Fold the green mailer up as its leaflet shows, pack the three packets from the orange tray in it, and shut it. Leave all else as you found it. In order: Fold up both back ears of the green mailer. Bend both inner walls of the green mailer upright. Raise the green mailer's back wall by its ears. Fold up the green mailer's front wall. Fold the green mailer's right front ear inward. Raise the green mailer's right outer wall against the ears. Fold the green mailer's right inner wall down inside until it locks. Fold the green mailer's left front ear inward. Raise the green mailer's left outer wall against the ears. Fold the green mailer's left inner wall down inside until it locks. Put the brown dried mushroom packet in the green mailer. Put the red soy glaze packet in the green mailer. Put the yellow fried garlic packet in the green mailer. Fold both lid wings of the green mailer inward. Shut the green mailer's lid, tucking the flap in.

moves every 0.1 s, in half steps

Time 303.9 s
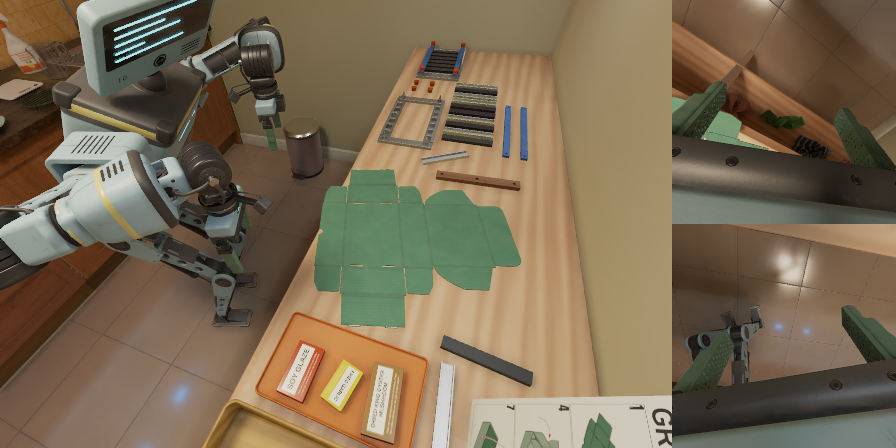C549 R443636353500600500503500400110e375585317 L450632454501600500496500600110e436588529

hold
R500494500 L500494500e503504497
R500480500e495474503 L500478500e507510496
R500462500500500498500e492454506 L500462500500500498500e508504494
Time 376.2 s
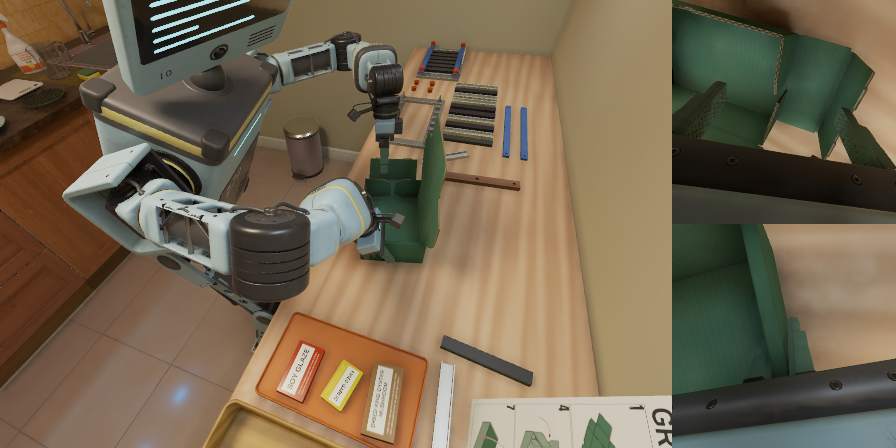C549 R527668367548588494488500401009e478579308 L529643431501596473513526596110e504599517

L528500536488500507500
L528500536486500505500
L524508535488500505500
L522512528488500505500
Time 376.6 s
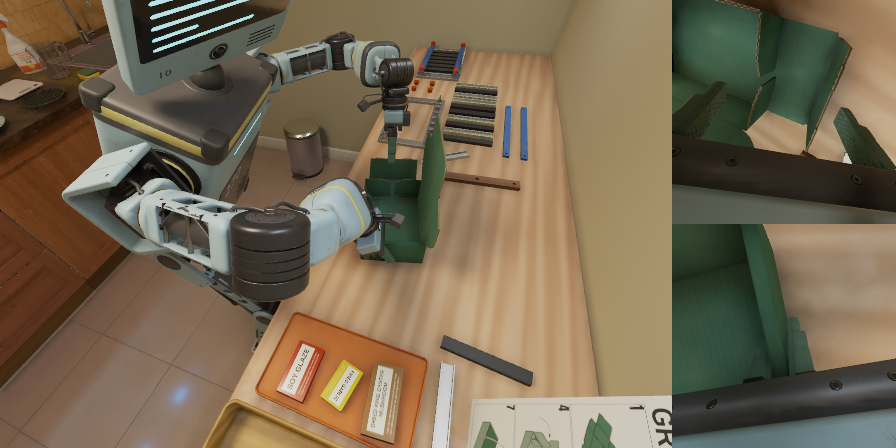C549 R527668367548588494488500401009e478579308 L534644439497593464512536593110e499601525

L516536512
L507556496501500502500
L501560480510500500500
L499554469515500498500
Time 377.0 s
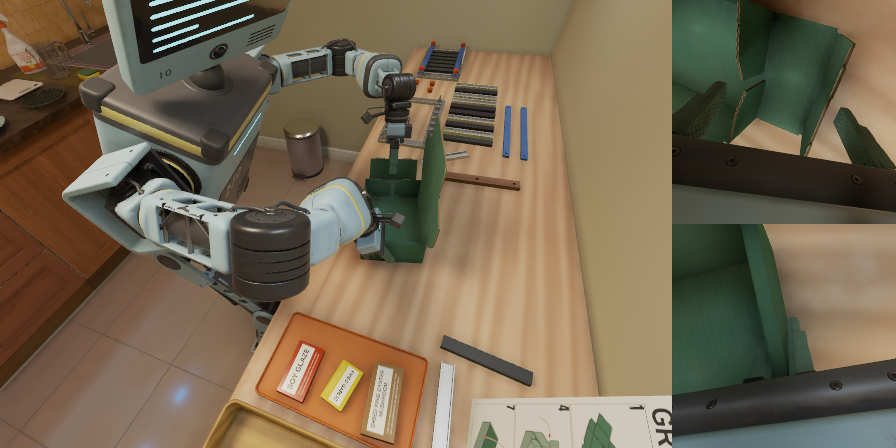C549 R527668367548588494488500401009e478579308 L535653439496594465511535593110e499606524

L498552473524500496500
L500554484532500496500
L500552490530500497500e529498449
L502550492525500498500
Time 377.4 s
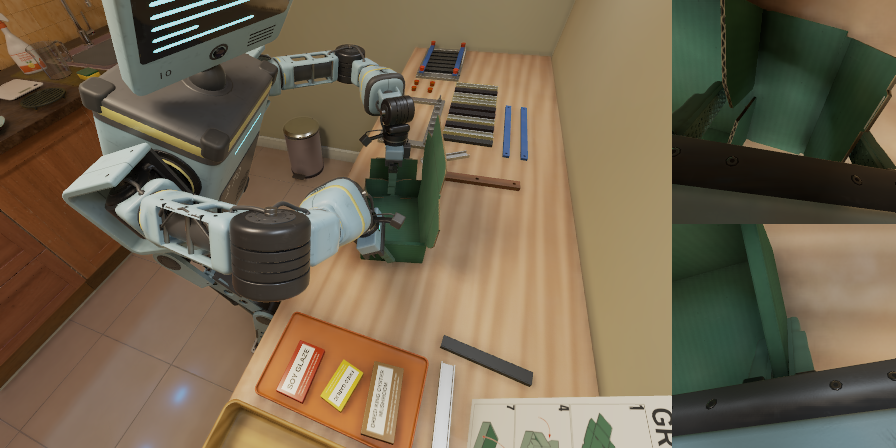C549 R527668367547588494488500401009e478579308 L535664434498599484512516598110e506607513

L501540494517500498500
L501528496509500498500
L500514498
hold
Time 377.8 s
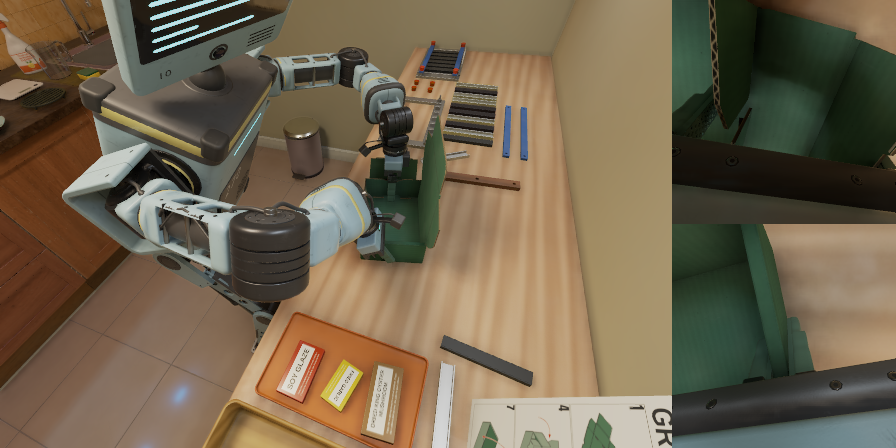C549 R527668367548588494488500401009e478579308 L535670434500600493512507599110e508608509

hold
L502506492
L503504486
L502504482498502501500
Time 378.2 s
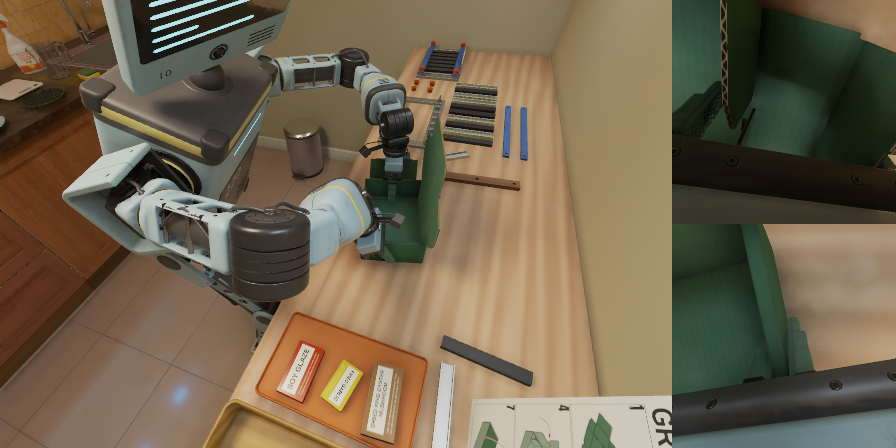C549 R527668367548588494488500401009e478579308 L535670433500600494512506599110e508608508

L500502484
L501494488
L500484490496500501500
L499466485489500501500
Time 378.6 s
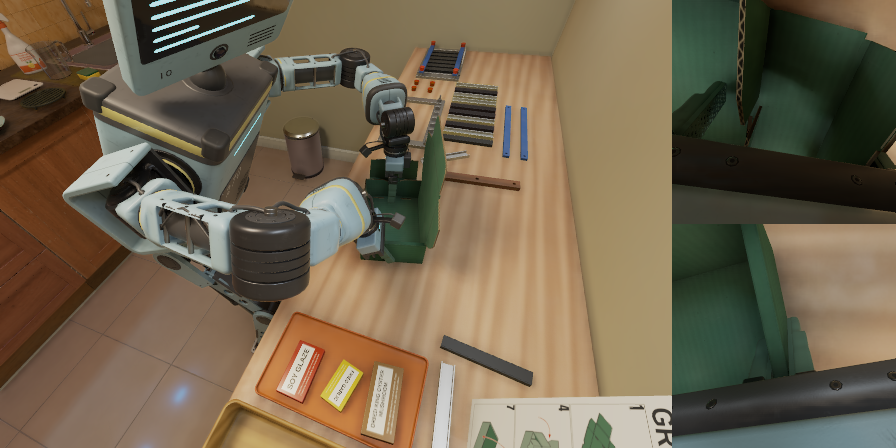C549 R527668367547588494488500401009e478579308 L535667431500600493513507599110e509608506

L498454483483500502500
L497448479476500504500
L498446475470500505500
L497446470464502504500
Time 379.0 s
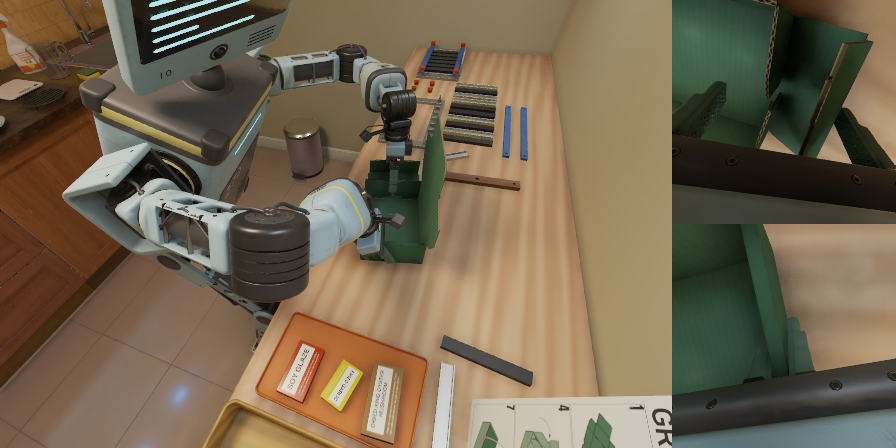C549 R527668367547588494488500401009e478579307 L535656428498597477512523596110e507606511

L496450468464502505500
L496452464462500505500
L498456467464500505500
L501462494472500505500
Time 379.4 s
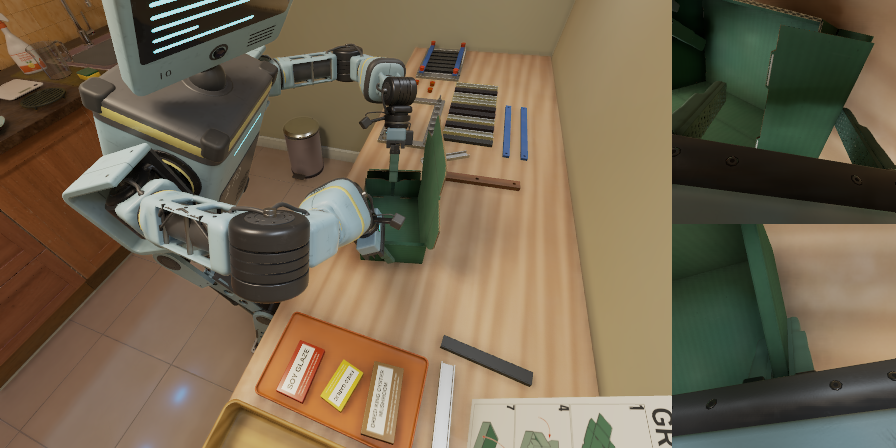C549 R527668367547588495488500401009e478579307 L533647421494588453512548587110e505607516

L507470522481500503500
L509494546487500501500e470502548
L510520552489500501500e465508549
L508538551491500502500
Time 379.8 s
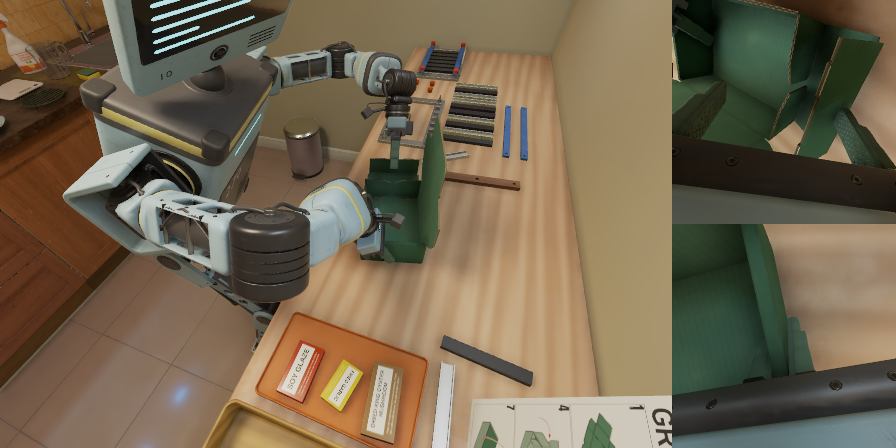C549 R527668367547588494488500401009e478579307 L535647431493583444511556582110e499609525

L507548545
L508558535498500501500
L507558522
L503538497
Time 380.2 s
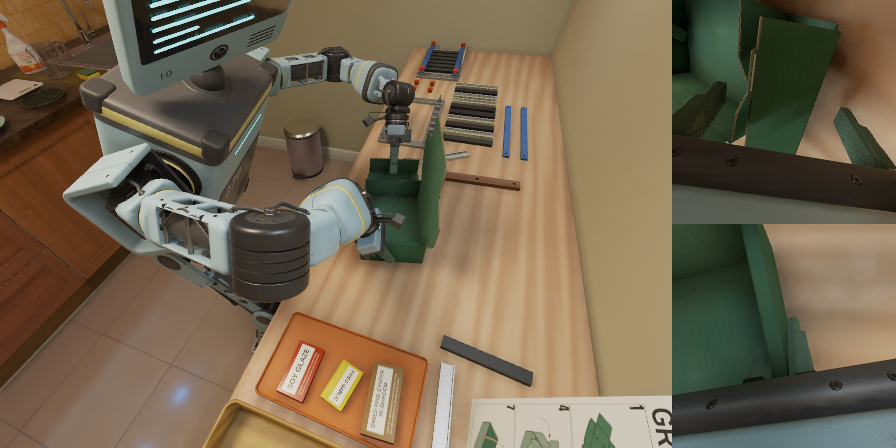C549 R527668367547588494488500401009e478579308 L536658437493582443510558581110e493613530

L498514473
L496504458
L496498456
L497480460494500501500
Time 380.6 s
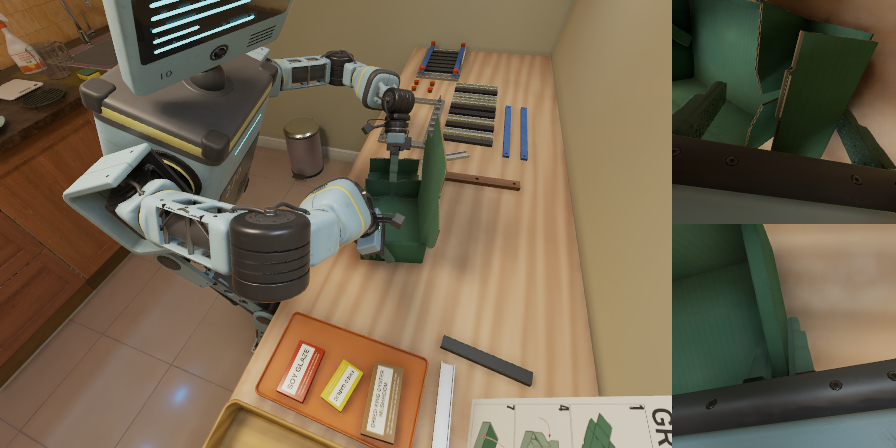C549 R527668367547588494488500401009e478579308 L534658429493581443511558581110e497615526

L496460464487500501500
L497450462479500503500
L496454456474500504500e503502497
L496468456476500504500e504506493
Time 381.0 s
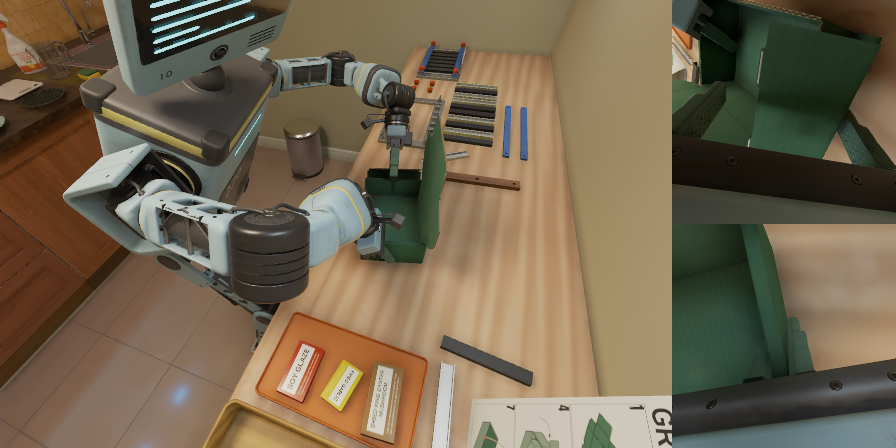C549 R527668367547588495488500401009e478579307 L533648421491572431509570571110e498615524

L496482460481500502500e505510489
L498494473489500501500
hold
hold
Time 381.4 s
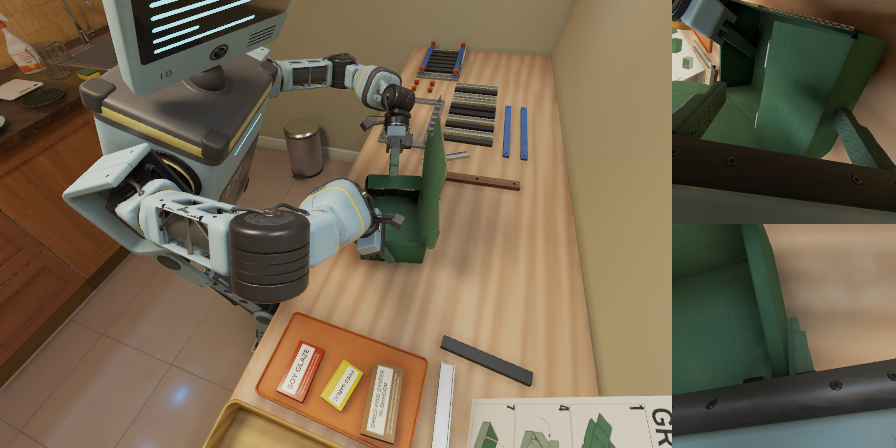C549 R527668367547588495488500401009e478579307 L533647416491567426509574567110e499616523

hold
L503508505498500500482
L503514511498500500464
L504516516
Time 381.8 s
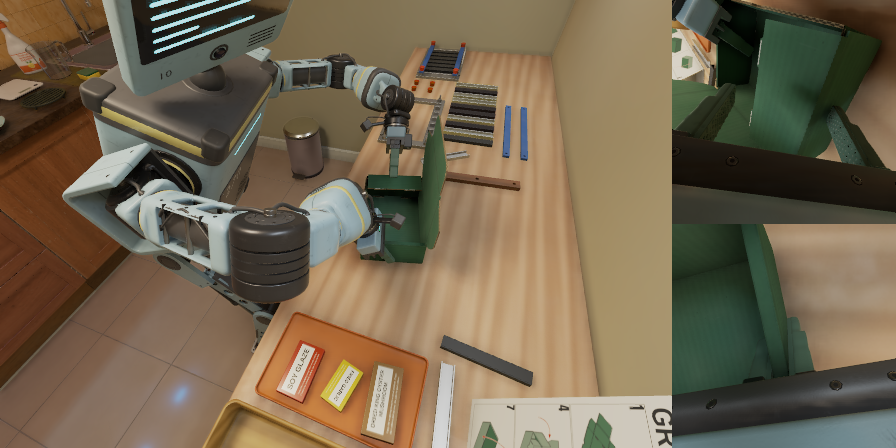C549 R527668367547588494488500401009e478579307 L533648418491567426509575566086e498617524

L504516516500500502463
L505518514
L503518511502500500500
L503516505516500496500
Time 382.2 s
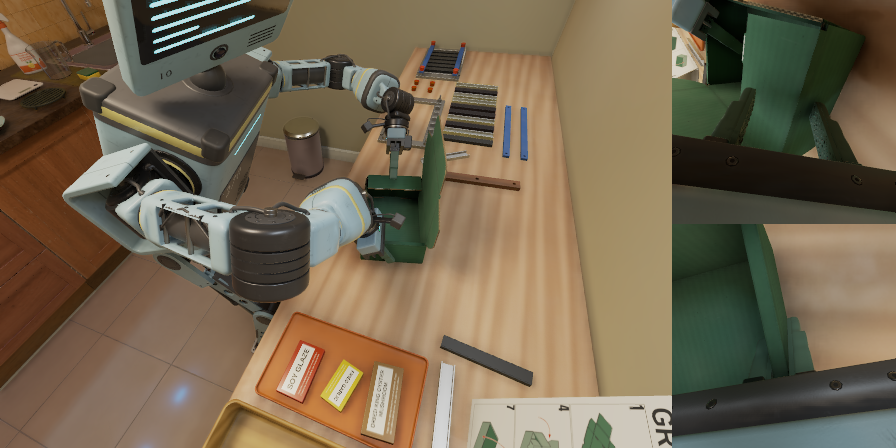C549 R527668367547588494488500401009e478579307 L533652421491568427509573567056e496618525

L500516498531500491500
L500512492537500491500
L499512494538498489500
L501512496536498486500
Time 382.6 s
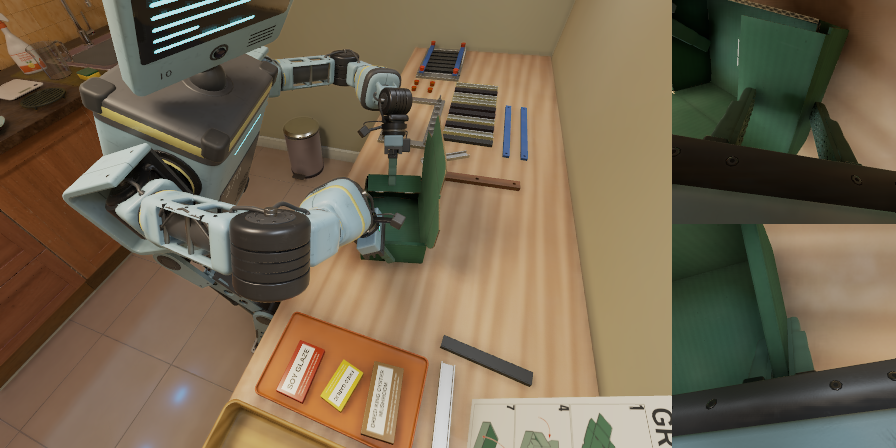C549 R527668367547588494488500401009e478579308 L533654421498585448513552584056e501612520

L503514497533498481497
L503514497532496479500
L503512497532496479500
L502512499529496476495e521472464
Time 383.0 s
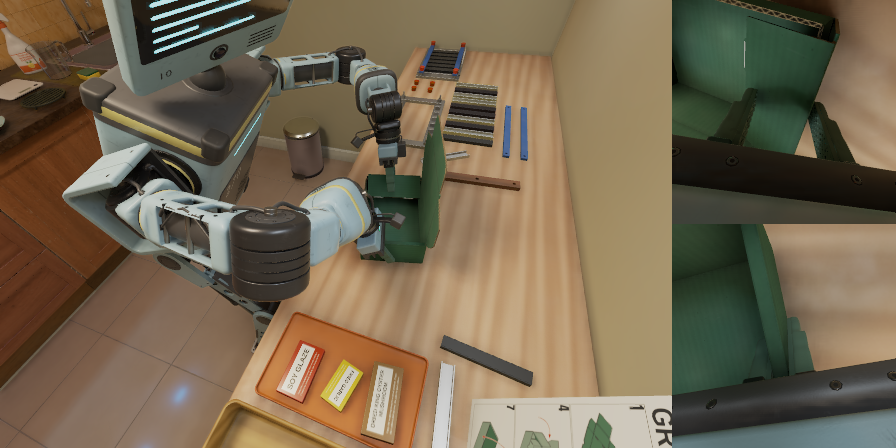C549 R527668367547588494488500401009e478579308 L533656420513594470517528595048e506608512

L506516501525494473489e516480469
L507520504523492473500
L507522504524492471490
L509526506522492470500
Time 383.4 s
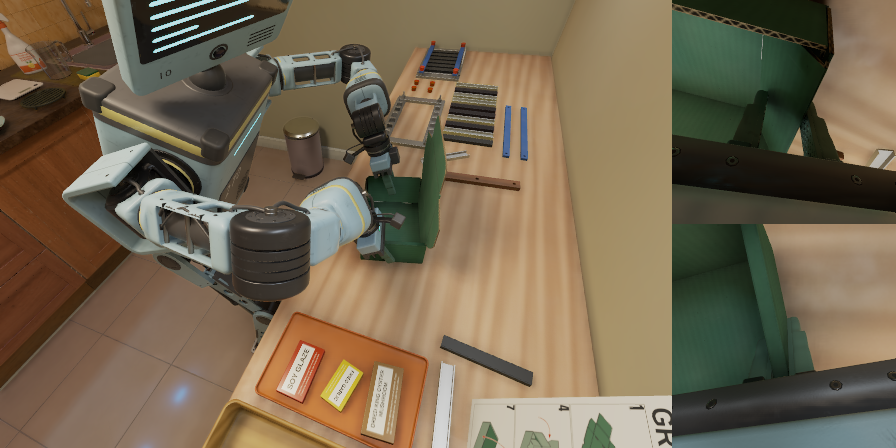C549 R527668367547588494488500401009e478579308 L534660421535593488515507599033e510605505

L509526506515494471490
L510528511508496475500
L507528512501498480490
L507526514
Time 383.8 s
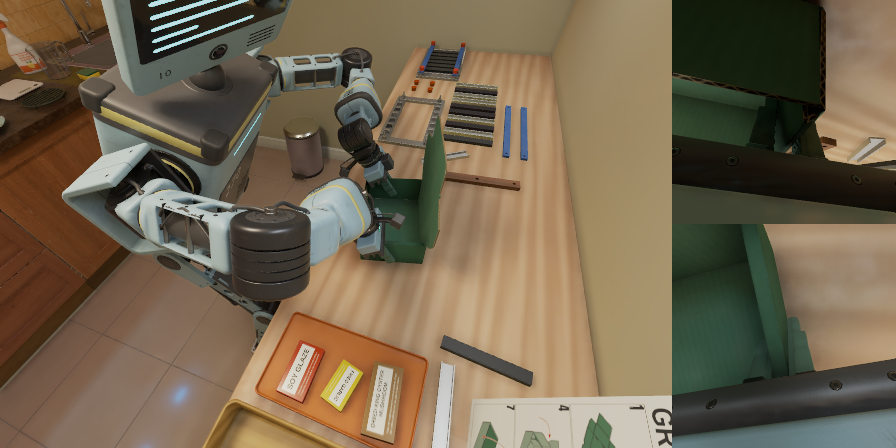C549 R527668367547588494488499401009e479579308 L536664423552585493513500599015e510607503

L503522511500500498503
L504524509
L502528507
L503528505
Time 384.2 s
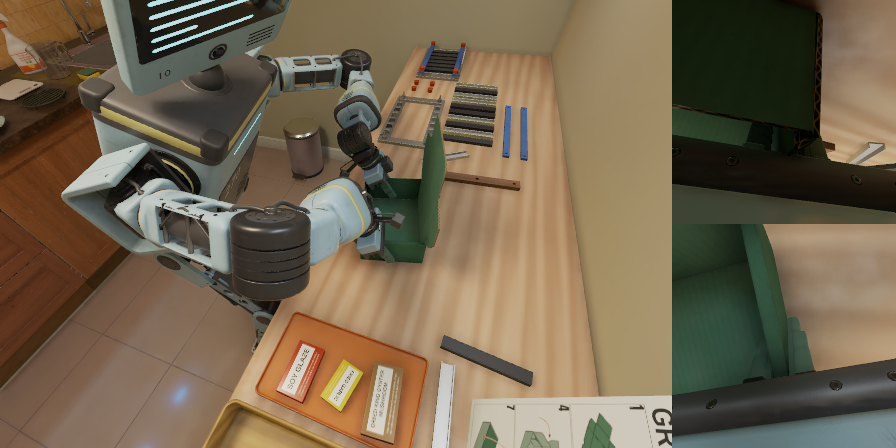C549 R527668367547588494488500401009e479579308 L536667424551585493513500599018e510608504

hold
hold
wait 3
L505522505
L505528505
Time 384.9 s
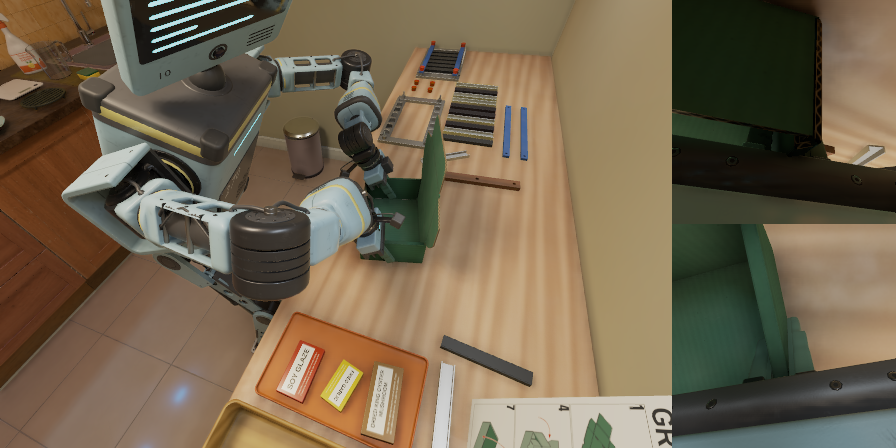C549 R527668367547588494488500401009e479579308 L535667424550586493513500599018e510609504

L505532505
L505536505
L505538505
L505538505
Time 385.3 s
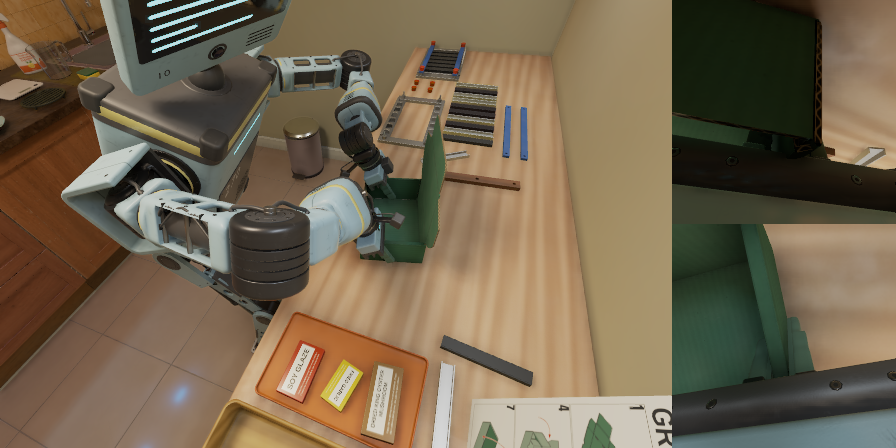C549 R527668367547588494488500401009e479579308 L535668424549587493513501599018e510609504

L506538508501500496482
L508538510
L509538515
hold
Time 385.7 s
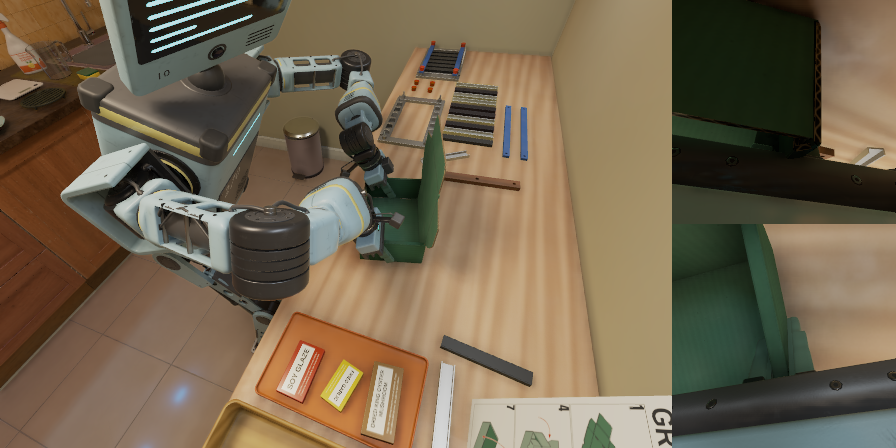C549 R526668367547588494488499401009e479579308 L535668424549587494513500599009e510609504

L508540510
hold
L508540510498500493500
hold
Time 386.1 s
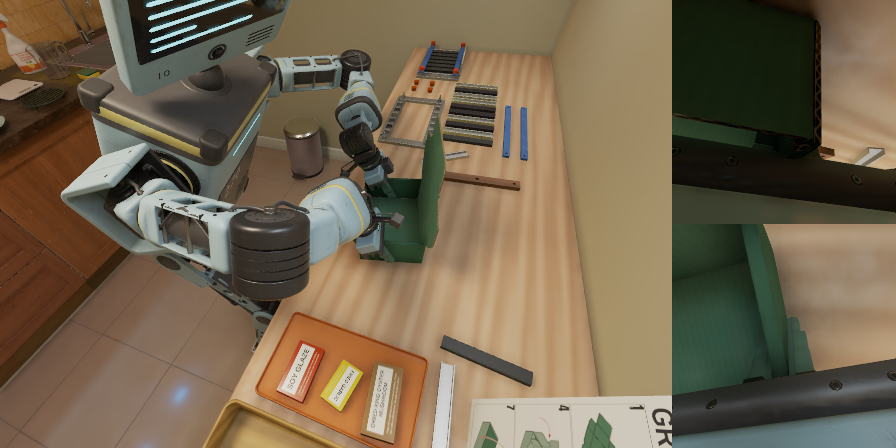C549 R526668367547588494488499401009e479579308 L535668424549587494513500599009e510609504

L508540510498500493510
L508540510498500493504
hold
L508536510
hold
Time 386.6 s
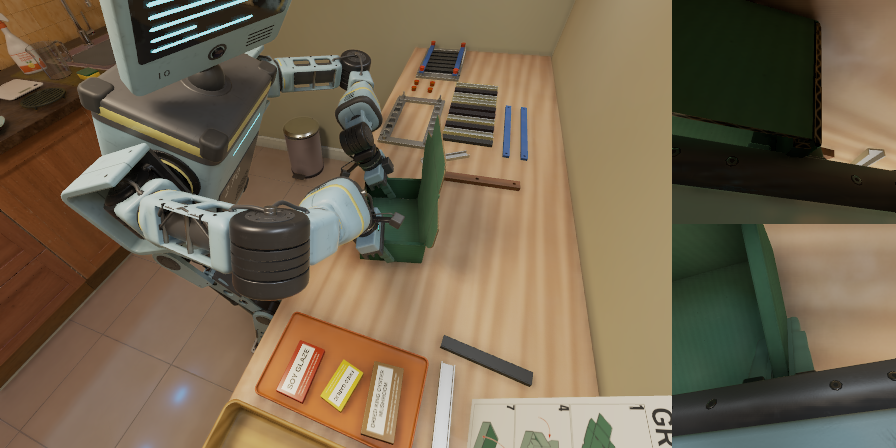C549 R526668367547588494488499401009e479579308 L535668424548587493513501599013e510609504

L508538510
L508540510
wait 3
R508514494 L508530510
R508506494 L508518508
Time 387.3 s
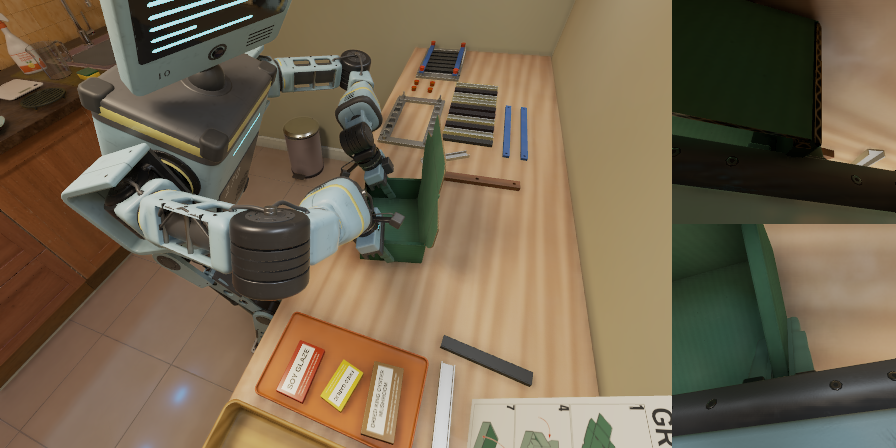C549 R526668367547588494488499401009e479579308 L535668424548587493513501599013e510609504

R509496496500502490500 L507506506
R509488496500502490521 L507496504500500492517
L505496503
R502494499
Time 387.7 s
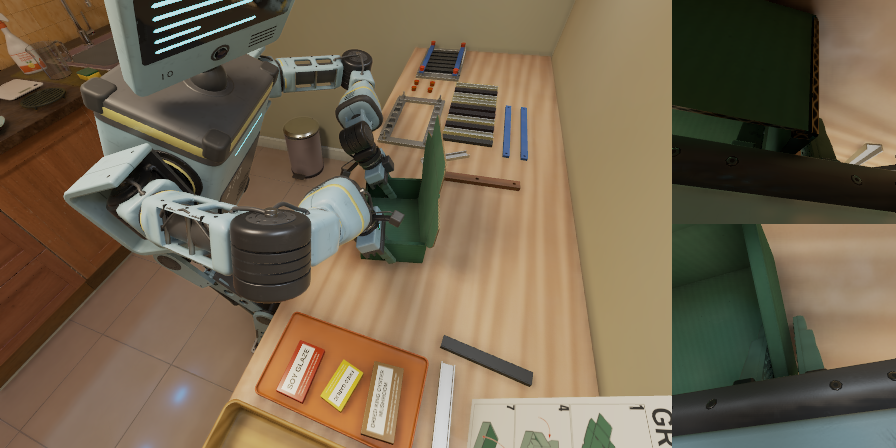C549 R527666367550586493487500401027e478579307 L536667425550586494512500599030e510608504

L500502500
R498498501500500500500 L498498500
R485476502 L485476502
R470452505e483460494 L470450503
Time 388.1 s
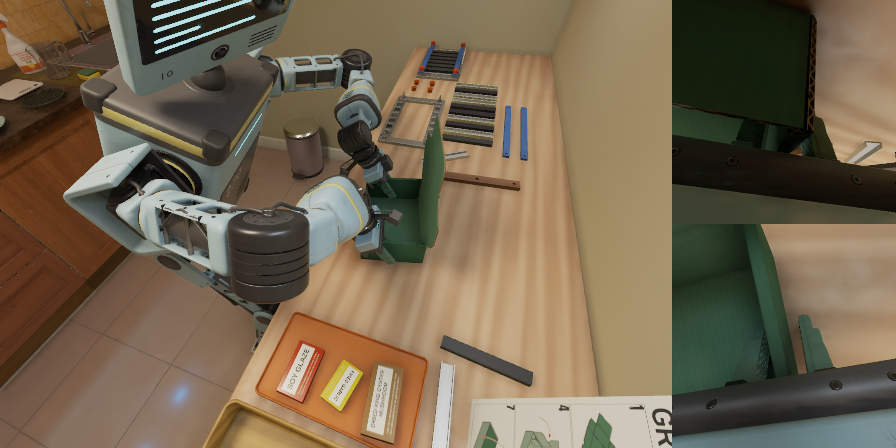C549 R526664367551586493487500401030e477577307 L535665425551586493513500599030e510608505

R464440505e479452495 L462440505
R462440505 L461440507
R464438505 L464440505
R466444506 L466444504
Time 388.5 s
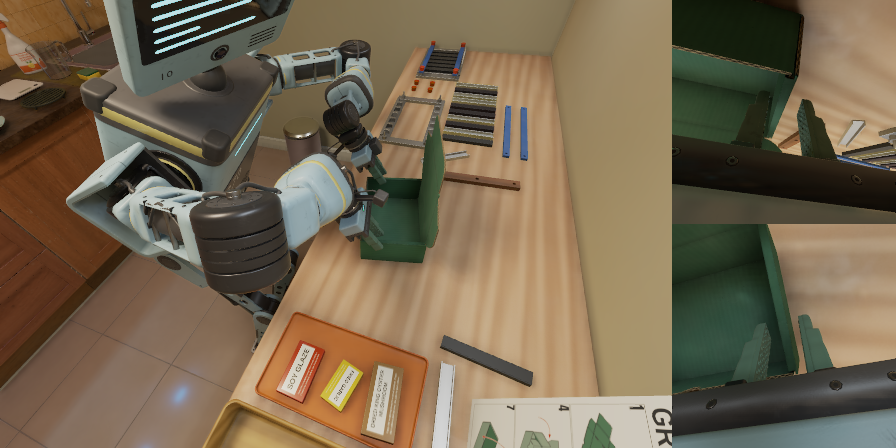C549 R518650368551586493487500401030e472568305 L527651426551585493513500599030e510601506

R479466503 L479466503
R492490500
hold
hold
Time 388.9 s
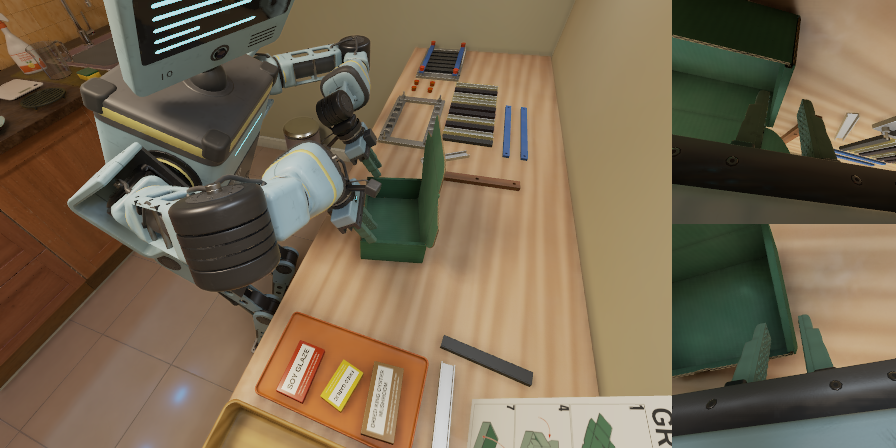C549 R515646368551586493487500401030e470565304 L524646426551586493513500599030e510599506

hold
hold
R498502501 L498502500
L496502499
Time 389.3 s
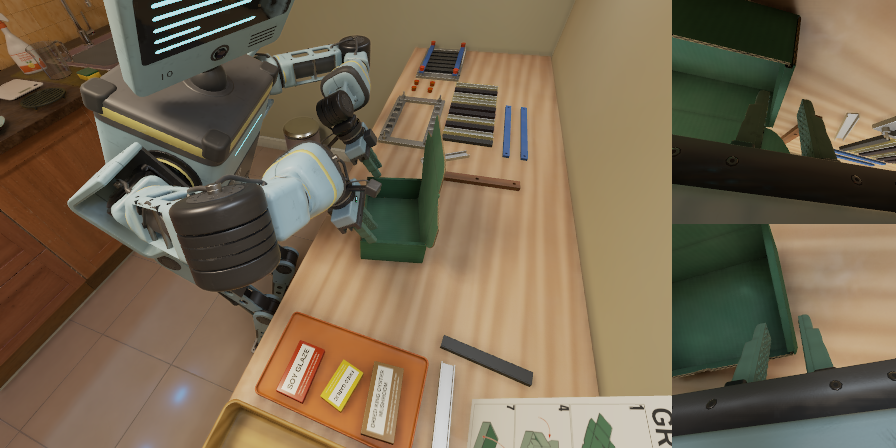C549 R515646368551586493487500401030e470565304 L524646426551586493513500599030e510599506

hold
hold
L500500500
hold
R499500487500494502540 L503492505497494503514
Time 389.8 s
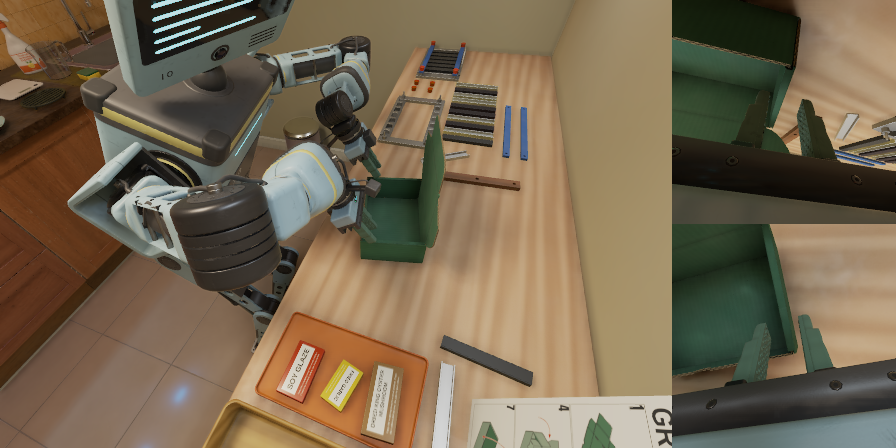C549 R515646368551586493488500401030e470565304 L523646426551586493512501599030e510599506

R498500465497482505540 L509478513491482510500
R499504444494472509539e454522437 L512468517488474516500
R499506436493468511500e446526433 L514466518487472518500
R500508434493468511500e444532435 L514466518487470518500
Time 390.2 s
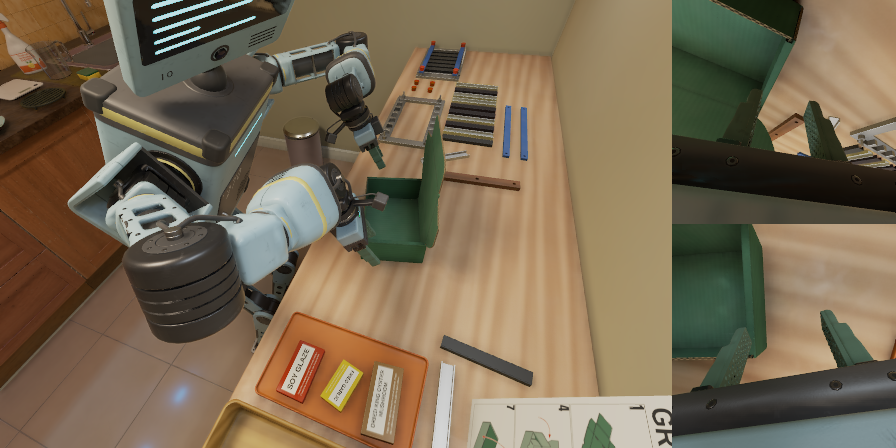C549 R515647356545589499508495400071e461569293 L526639430542590494493510599044e508597509

R500508432493466511500e443542439 L514466518487470518500
R499510430493466513500 L512466517487472518500
R501508430491466512500 L515466516487472518500
R500506432491466510500 L514466518487470518500
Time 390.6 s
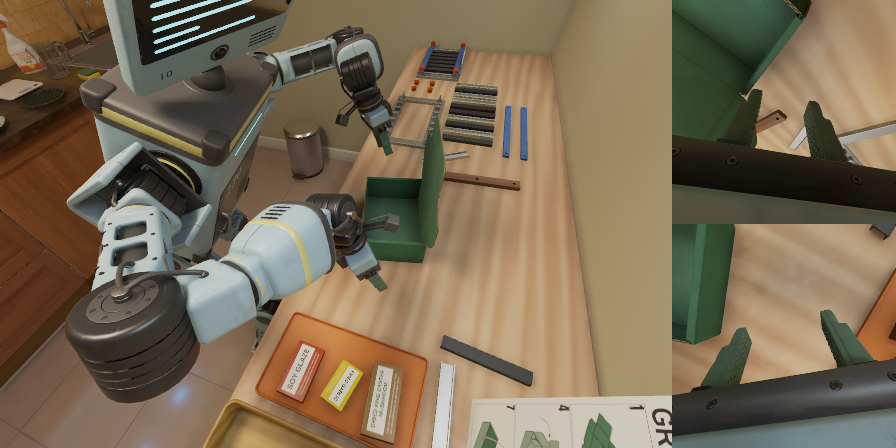C549 R515648342536593504533491406071e449575281 L529632434531595493470517594044e507594513

R498506432491464510500e456532469 L514466518485470517500
R499508430491464512500 L512464517485470517500
R499510428491466512500 L513464515487472518500
R499508430491466510500 L515466516487472518500
